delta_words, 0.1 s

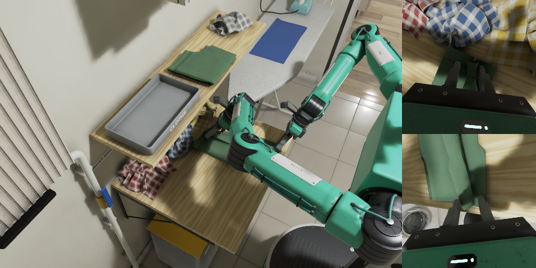R 323 1073 834, -50 83 -24, 32 43 84, 36. L 27 1075 898, -66 74 -11, 24 35 90, 36. Base. Camera 1110, -1 77 64, 100 1 0

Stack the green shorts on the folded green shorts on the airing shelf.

R left 1 up 1 tipaway 1 tipright 1 L right 1 up 1 tipright 1 B500500500
